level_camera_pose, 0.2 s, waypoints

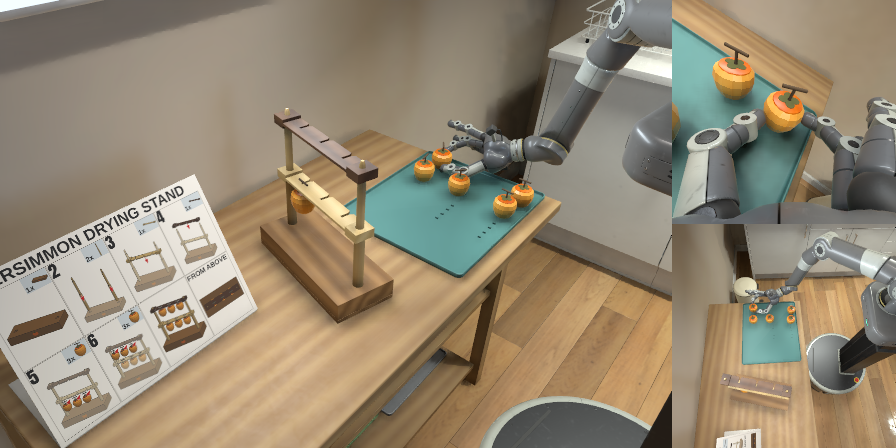R 327 784 1410, -89 32 33, 23 -31 92, 46, tips 0 -36 176, 30 112 167, 0 33 178, -30 112 167. Camera 1622, 0 58 81, 100 -1 0
R582696603411532533523469592046t500500500i500500500m500500500r500500500

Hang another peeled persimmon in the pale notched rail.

R582696603411533533523469592032t500508498i500492505m500488497r500492505
